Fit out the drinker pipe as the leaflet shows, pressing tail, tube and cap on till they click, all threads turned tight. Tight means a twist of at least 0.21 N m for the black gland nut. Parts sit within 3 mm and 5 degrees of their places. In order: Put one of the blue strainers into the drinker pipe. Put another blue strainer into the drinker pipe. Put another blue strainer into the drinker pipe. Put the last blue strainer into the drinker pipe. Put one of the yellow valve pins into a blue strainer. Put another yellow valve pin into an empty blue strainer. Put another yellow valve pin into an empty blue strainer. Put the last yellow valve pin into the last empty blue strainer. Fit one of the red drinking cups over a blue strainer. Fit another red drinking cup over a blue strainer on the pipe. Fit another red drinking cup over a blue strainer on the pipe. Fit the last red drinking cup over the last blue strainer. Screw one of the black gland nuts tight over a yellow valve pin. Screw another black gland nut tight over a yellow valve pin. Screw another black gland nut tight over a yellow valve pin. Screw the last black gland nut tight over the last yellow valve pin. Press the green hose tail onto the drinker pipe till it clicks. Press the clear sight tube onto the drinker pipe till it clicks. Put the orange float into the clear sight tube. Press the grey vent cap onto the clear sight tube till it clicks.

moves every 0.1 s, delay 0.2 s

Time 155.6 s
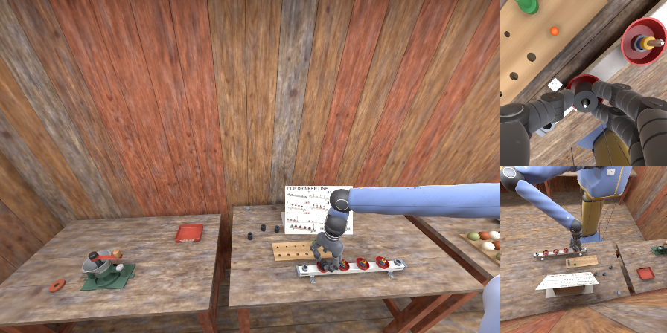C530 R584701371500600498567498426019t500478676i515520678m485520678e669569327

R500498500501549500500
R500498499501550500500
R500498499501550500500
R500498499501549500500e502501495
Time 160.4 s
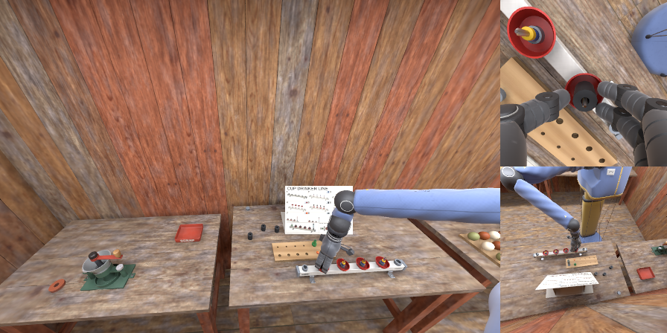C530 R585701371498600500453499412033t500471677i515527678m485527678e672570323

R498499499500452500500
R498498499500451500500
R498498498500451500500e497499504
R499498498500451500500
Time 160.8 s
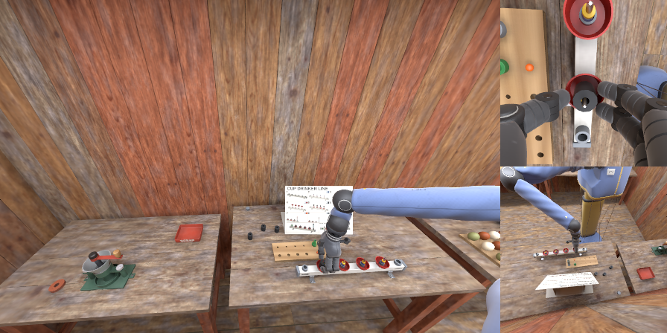C530 R584702371499600499514499401033t500471677i515527678m485527678e671570325

R499498499500451500500
R499499498500451500500e498497503
R498499498500451500500
R498498498500451500500
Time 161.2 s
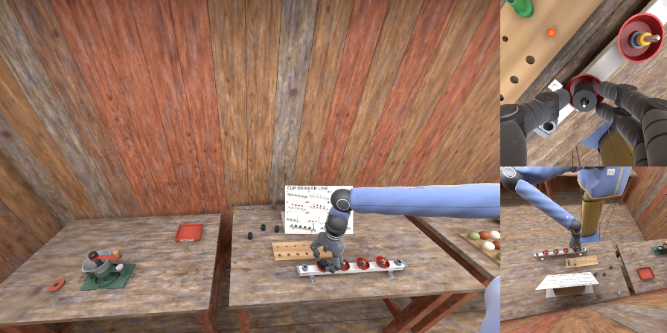C530 R584701371501600498582498443033t500471677i515527678m485527678e669568327

R499499497499451500500
R500499498500451500500e499496501
R500499499500452500500
R499498498500455500500
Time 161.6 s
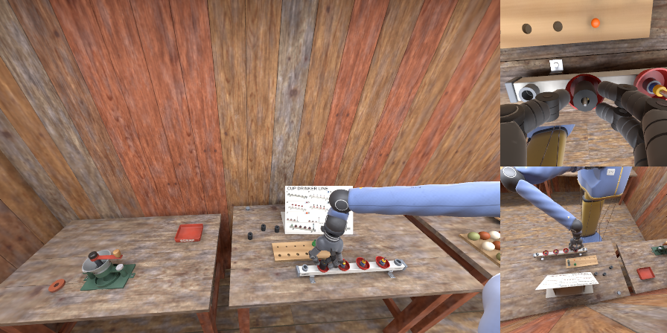C530 R584701370502600498599498512033t500471677i515527678m485527678e668567328

R499498498500459500500
R499498498500473500500
R499499498500489500500
R499499499500498500500
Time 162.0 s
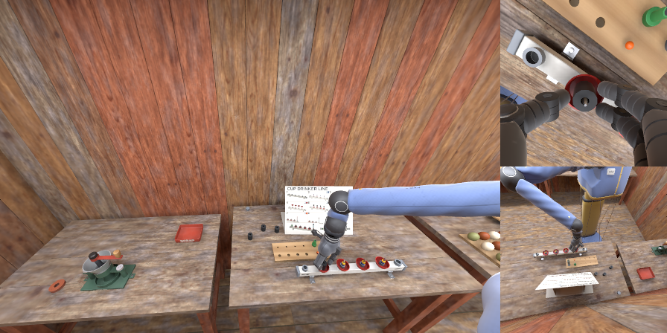C530 R584702370503600500573498568033t500471677i515527678m485527678e668567328

hold
Rt500502500i500498500m500498500
R500498499500502500500t500506500i500495500m500495500
R500498499500503500500m500495500
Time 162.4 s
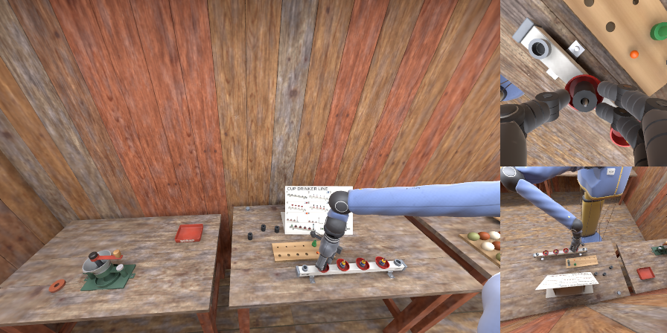C530 R584702370503600500570498572033t500471677i515527678m485527678e668568328

R499499499500504500500t500506500i500495500m500495500
R499499499500505500500t500500499i500495500m500495500
R499499499500511500500i500495500m500495500
R499499499500518500500t500503499i500499500m500499500
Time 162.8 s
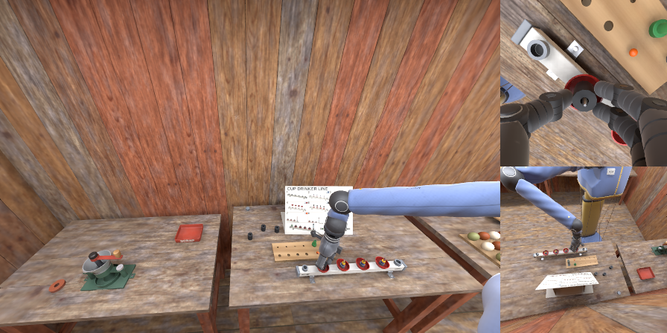C530 R584702370503600500572498569024t500476677i515522678m485522678e668568328

R499499499500530500500t500510498i500497499m500496498e500499500
R499498499501541499500t500514496i500494497m500492496
R499498500501547499500t500516495i500491497m500489496
R499499501500549500500i500491496
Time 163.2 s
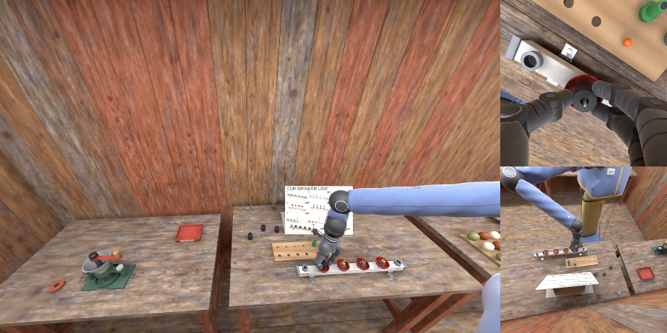C530 R584702370502600499588499547021t500476677i515520678m485521679e668567328

R500498501500550500500e502501497
R500498500501549500500i500490496
R500498500501549499500t500514495m500489496
R500498500500549499500
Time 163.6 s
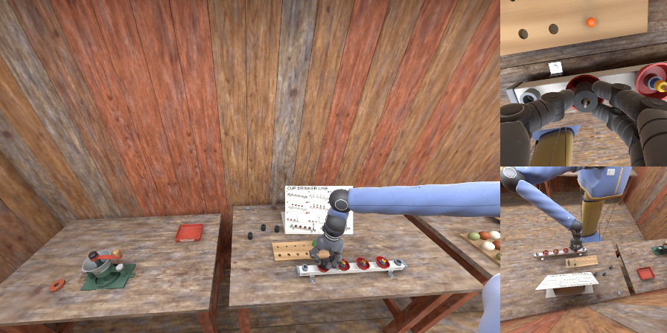C530 R584702371501600498595498468019t500478677i515520678m485521678e669568327

R500498500500549500500e502501496
R501498500501550500500
R501498500501550500500
R501498499500549500500
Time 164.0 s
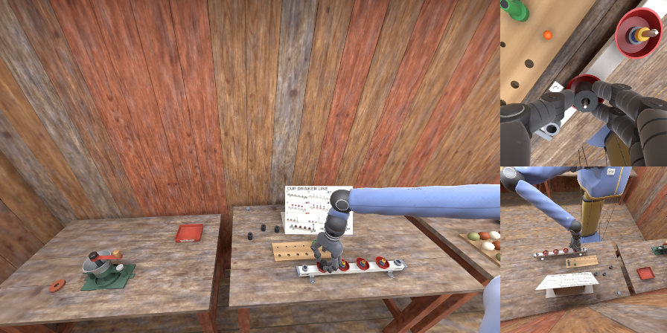C530 R584702371500600498557498418019t500478677i515520678m485521678e670569326

R500498499500549500500e503500495
R500498499500550499500
R500498499500550499500
R500498499501549500500
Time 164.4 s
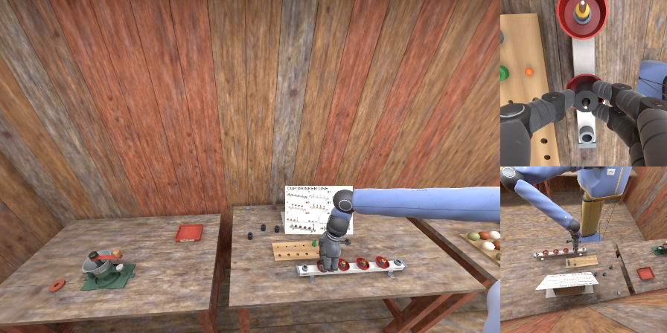C530 R585702371498600499488499401019t500479677i515520678m485521678e671570324

R500498498501548500500e503502494
R500498498500547500500
R499498499500547500500
R499498499500548499500e501499500
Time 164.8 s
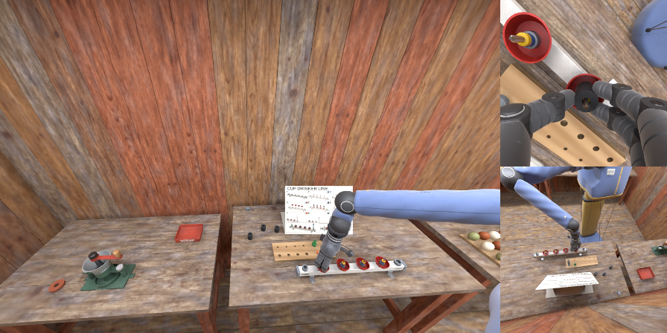C530 R585702371498600501425499434019t500479676i515520678m485521678e672571322

R499498499500547499500
R499498499501547500500
R499498499501547500500
R499498499500547500500
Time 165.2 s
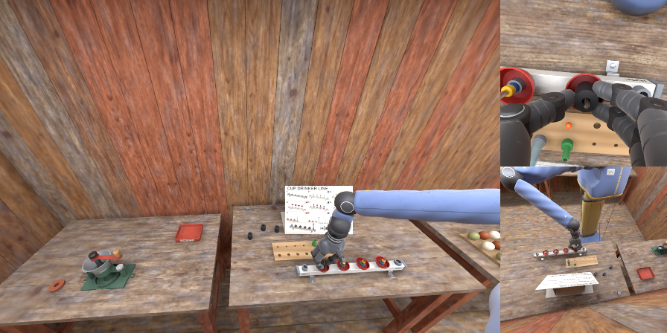C530 R585702370499600502400499507019t500479677i515520678m485521678e673571322

R498498499500547500500e498501502
R498498499500548499500
R498498500500547499500
R498498500501547500500e499501501
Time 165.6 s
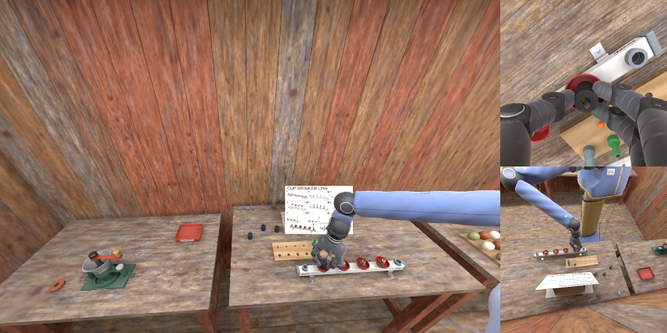C530 R585702370500600502428499569019t500479677i515520678m485521678e672572323

R499498500501548500500
R499498500501545500500
R499498500500541500500
R499498500500531500500e498499502
